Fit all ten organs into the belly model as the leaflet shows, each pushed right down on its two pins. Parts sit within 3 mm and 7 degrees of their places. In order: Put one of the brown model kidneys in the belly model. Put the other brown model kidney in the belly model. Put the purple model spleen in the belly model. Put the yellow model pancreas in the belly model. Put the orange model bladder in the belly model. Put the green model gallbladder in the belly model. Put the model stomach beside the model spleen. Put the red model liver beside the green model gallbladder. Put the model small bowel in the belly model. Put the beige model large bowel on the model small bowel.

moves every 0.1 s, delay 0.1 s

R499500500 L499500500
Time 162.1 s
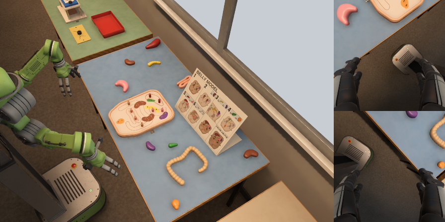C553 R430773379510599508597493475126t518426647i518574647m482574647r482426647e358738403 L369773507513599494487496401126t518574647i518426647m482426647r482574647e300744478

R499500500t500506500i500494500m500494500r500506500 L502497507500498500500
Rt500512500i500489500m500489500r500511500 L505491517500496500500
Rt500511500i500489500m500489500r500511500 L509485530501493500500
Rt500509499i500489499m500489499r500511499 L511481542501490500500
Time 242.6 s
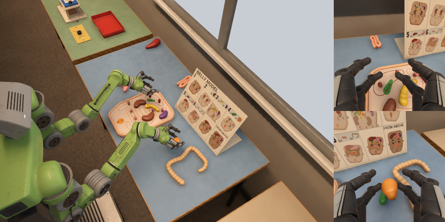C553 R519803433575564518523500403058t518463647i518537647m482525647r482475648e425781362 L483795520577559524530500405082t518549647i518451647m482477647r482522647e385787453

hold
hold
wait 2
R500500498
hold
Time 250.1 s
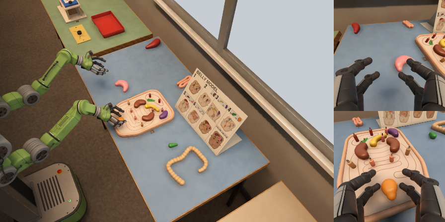C553 R437815479575564518523500403058t518463647i518537647m482531647r482470647e342784407 L403795564577559523528501404074t518544647i518455647m482465648r482535647e304785499

R522462490500493498500 L530504458499520503500
R531466485501490497500 L532504452500523504500
R535473483502488496500 L530504450500525504500
R529481483502489496500 L527504448500526504500
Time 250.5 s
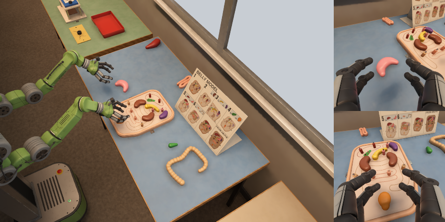C553 R445800476574562525532500405058t518463647i518537647m482530647r482470647e346780406 L415797548578563501501501400073t518544647i518455647m482456646r482544647e311782499

R519486486501492497500 L523504446500526504500
R509493492 L520504445501527504500
L517505445501528504500
L514505446502529504500
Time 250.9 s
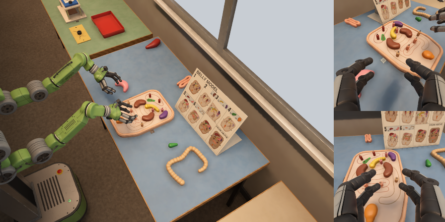C553 R454794471573559535543500410058t518463647i518537647m482530647r482470647e349779403 L426800524568568473463501407073t518544647i518455647m482455646r482545647e320777499

L511505448502528504500
R499499499 L506503458502522503500
R499499499500499500500 L503502470501516502500
L500501484501509501500
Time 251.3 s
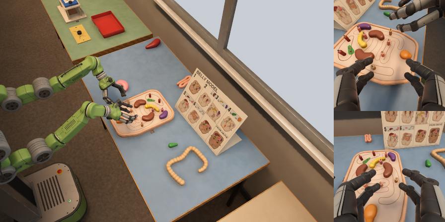C553 R454794471573559535543500410058t518463647i518537647m482530647r482470647e349779403 L430802502550572452431500428073t518544647i518455647m482455646r482545647e331770498

hold
hold
L499499500
hold
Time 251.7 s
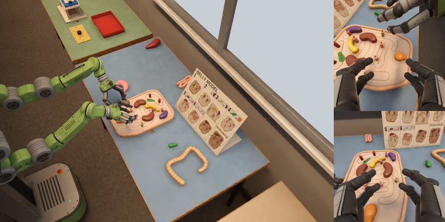C553 R454794470573559535544500410058t518463647i518537647m482530647r482470647e349779403 L430803498545573449425500434073t518544647i518455647m482455646r482545647e333769497

hold
B502500498
B508499492
B517498482
B527497473
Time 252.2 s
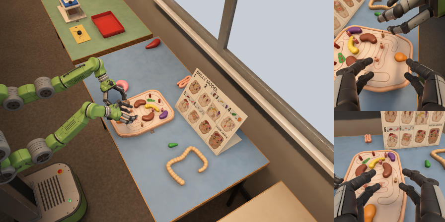C553 R455794469573559535543500410058t518463647i518537647m482530647r482470647e351779403 L432802497545573449425501434073t518544647i518455647m482455646r482545647e335769497

B535496465
B541494458
B546493452
B550493448
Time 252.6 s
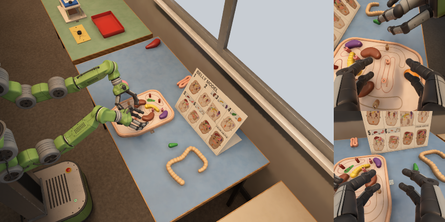C553 R473795457576559527534500406058t518463647i518537647m482530647r482470647e362779401 L453803487540573444418500442073t518544647i518455647m482455646r482545647e356768496

B552492446
B553492446
B551493447
B548493450
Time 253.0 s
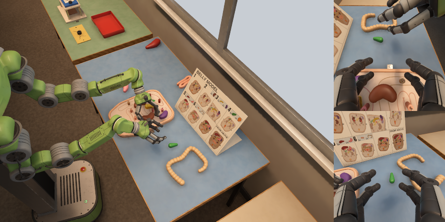C553 R498794433579559515519500402058t518463647i518537647m482530647r482470647e380779396 L483803466530573439410500456073t518544647i518455647m482455646r482545647e388769491

B543494455
B537495461
B530496469
R497498500500500499500 B522497478
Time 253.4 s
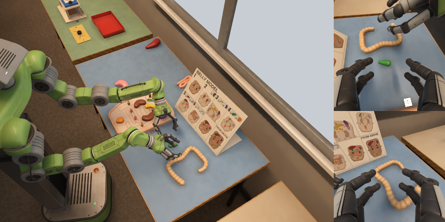C553 R517795410581559504505500400058t518463647i518537647m482530647r482470647e393779389 L506803445521573435405500468073t518544647i518455647m482455646r482545647e415769482

B513499487
hold
hold
hold
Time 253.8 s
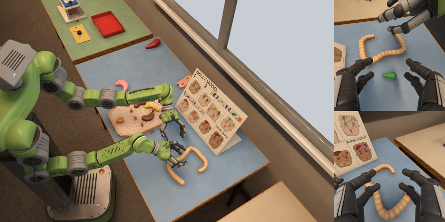C553 R522795402581559501501500400058t518463647i518537647m482530647r482470647e398779387 L513803437519573435404500473073t518544647i518455647m482455646r482545647e424769478

hold
hold
hold
hold
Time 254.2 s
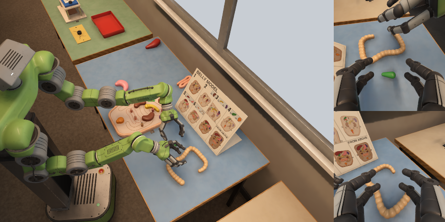C553 R522794402581559500501500400058t518463647i518537647m482530647r482470647e398779387 L512803437519573434404500473073t518544647i518455647m482455646r482545647e424769479

hold
hold
hold
L500510498
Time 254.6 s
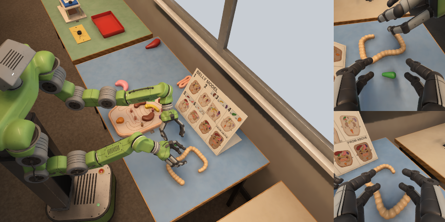C553 R522794402581559500501500400058t518463647i518537647m482530647r482470647e398779387 L512802437519573434404500473073t518544647i518455647m482455646r482545647e424769479

L500521495
L500532494
L500537494
L499534496
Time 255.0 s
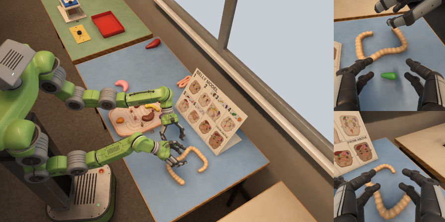C553 R522794402581559500501500400058t518463647i518537647m482530647r482470647e398779387 L513811436519573434404500473073t518544647i518455647m482455646r482545647e424772478

L499525499
L499514500
L499505500
hold
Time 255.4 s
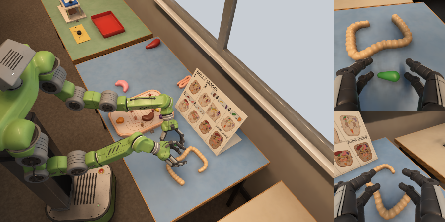C553 R522794402581559500501500400058t518463647i518537647m482530647r482470647e398779387 L513822435519573434404500473073t518544647i518455647m482455646r482545647e424776477

hold
hold
Lt500497500i500504500m500514500r500485500
hold
Lm500513500
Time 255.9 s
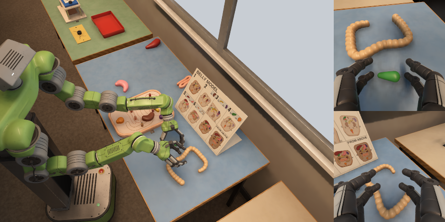C553 R522794402581559500501500400058t518463647i518537647m482530647r482470647e398779387 L513823435519573435404500473072t518544647i518455647m482457647r482543647e424776477

hold
Lm500508500r500493499
Lm500511499r500490498
Lm500514499r500486497
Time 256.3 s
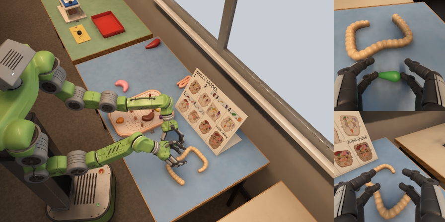C553 R522794402581559500501500400058t518463647i518537647m482530647r482470647e398779387 L513823435519573435404500473067t518541647i518459647m482467647r482533647e424776477

Lm500516497r500484496
Lm500517496r500483496
Lm500517496
hold
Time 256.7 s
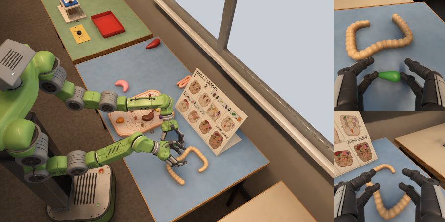C553 R522794402581559500501500400058t518463647i518537647m482530647r482470647e398779387 L513822435519573435404500473067t518541647i518459647m482468648r482532647e424776477

hold
L498485500500501500500
L495469500500504500500
L484457501500513500500
L472457502500523500500
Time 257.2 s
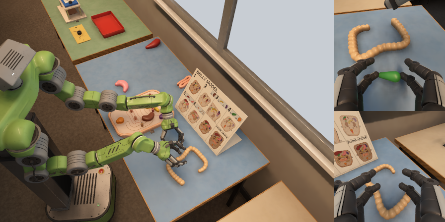C553 R522794402581559500501500400058t518463647i518537647m482530647r482470647e398779387 L512816435517573434403501475067t518541647i518459647m482468648r482532647e424774477

L472465503500524500500
L478478504500519501500
L487489503500511501500
L494496501
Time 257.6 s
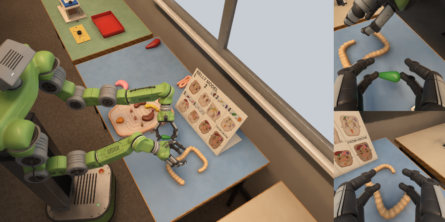C553 R522794402581559500501500400058t518463647i518537647m482530647r482470647e398779387 L502802436498573432400501504066t518541647i518459647m482468648r482532647e426764479

L498498500
hold
hold
hold
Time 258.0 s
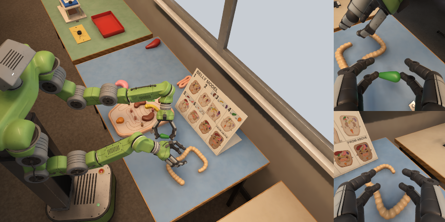C553 R522794402581559500501500400058t518463647i518537647m482530647r482470647e398779387 L500801436495573432400500508066t518541647i518459647m482468648r482532647e426763479

B500502500
B498510500
B496520500
B493531500
B491541500
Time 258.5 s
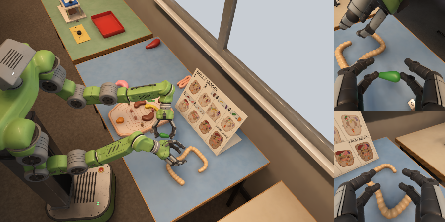C553 R521795405581559501501500400058t518463647i518537647m482530647r482470647e397779391 L500802439495574433400500508066t518541647i518459647m482468648r482532647e425763483

B490549500
B489555500
B488561500
B487564499
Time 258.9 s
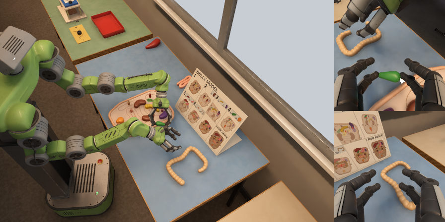C553 R515794426581558501501500400058t518463647i518537647m482530647r482470647e392779411 L494801460495573432400500508066t518541647i518459647m482468648r482532647e420763503

B486565499
B486564500
B487563500
B488558500
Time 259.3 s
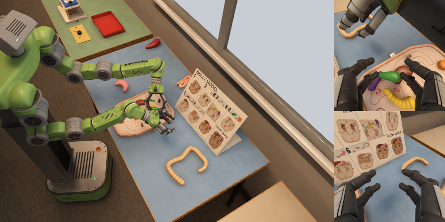C553 R508794453581559500500500400058t518463647i518537647m482530647r482470647e384779438 L487801487495573432400500508066t518541647i518459647m482468648r482532647e413763530

B489552500
B491545500
B493537500
B495526500
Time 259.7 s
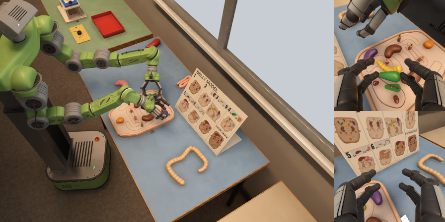C553 R502794476581559500500500400058t518463647i518537647m482530647r482470647e378779460 L481801510495573432400500508066t518541647i518459647m482468648r482532647e407763552

B497515500
hold
hold
hold
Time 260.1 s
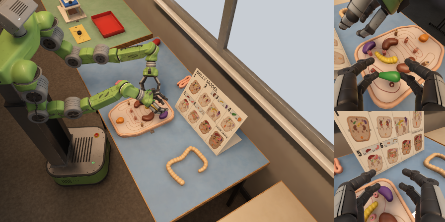C553 R500794484581558500500500400058t518463647i518537647m482530647r482470647e377779468 L479801518495573432400500508066t518541647i518459647m482468648r482532647e405763560

hold
hold
hold
hold
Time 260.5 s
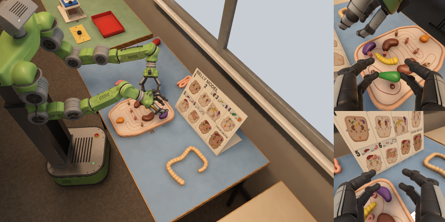C553 R501794483581559500500500400058t518463647i518537647m482530647r482470647e377779468 L479801517495573432400500508066t518541647i518459647m482468648r482532647e405763560

hold
hold
L499509498
L498519497
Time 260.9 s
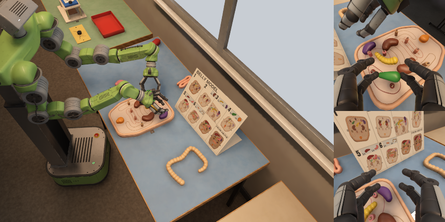C553 R501794483581559500500500400058t518463647i518537647m482530647r482470647e377779468 L479801517495573432400500508066t518541647i518459647m482468648r482532647e405763560

L498524498
L499521499
L499513499
L498504499
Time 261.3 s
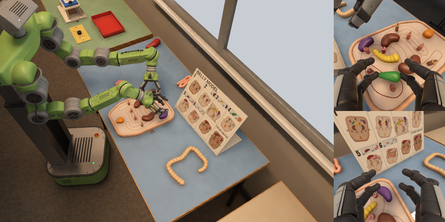C553 R500794483581559500500500400058t518463647i518537647m482530647r482470647e377779468 L479811516494573432400500508066t518541647i518459647m482468648r482532647e405767559

hold
hold
hold
L499500501
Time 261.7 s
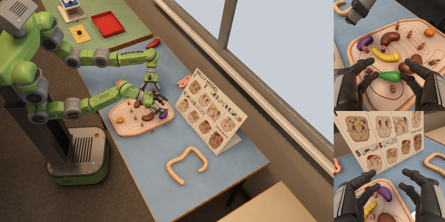C553 R500794483581559500500500400058t518463647i518537647m482530647r482470647e377779468 L479812516495573432400500508066t518541647i518459647m482468648r482532647e405768559

hold
L499502500
L499504500
L499505500
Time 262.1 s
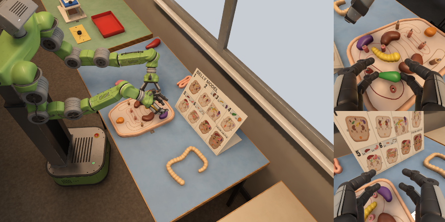C553 R500794483581559500500500400058t518463647i518537647m482530647r482470647e377779468 L479813516495573432400500508066t518541647i518459647m482468648r482532647e405768559

L499505500
L499506500
L499507500
L499505500
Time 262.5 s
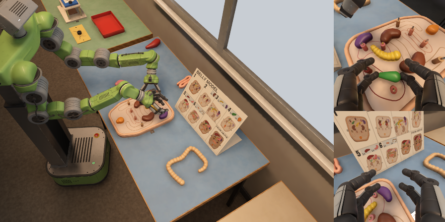C553 R500794483581559500500500400058t518463647i518537647m482530647r482470647e377779468 L479816516495573432400500508066t518541647i518459647m482468648r482532647e405769559

L499503500
hold
hold
hold
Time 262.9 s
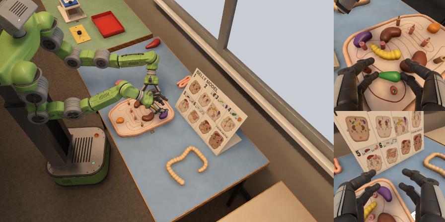C553 R500794483581559500500500400058t518463647i518537647m482530647r482470647e377779468 L479817516495573432400500508066t518541647i518459647m482468648r482532647e405770559

L499500500m500491500r500506500
Lm500487500r500509500
Lm500486500r500511500
Lm500493500r500506500
Lm500502500r500498500
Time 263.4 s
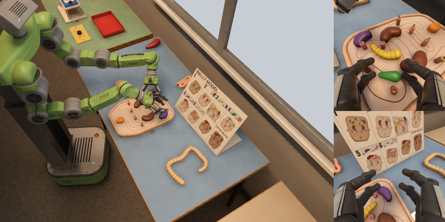C553 R501794483581559500500500400058t518463647i518537647m482530647r482470647e377779468 L479817516495573432400500508066t518541647i518459647m482459648r482540647e405770559

Lm500506499r500495500
Lm500510498r500495500
Lm500505499r500497500
Lm500501500
